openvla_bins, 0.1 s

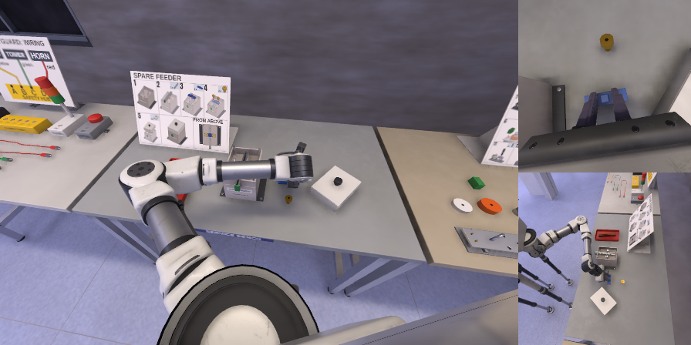R 114 19 718, 4 14 99, 100 5 -5, 25. Base. Camera 582, 0 -66 -75

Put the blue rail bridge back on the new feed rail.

128 128 128 128 128 128 12 128 128 128
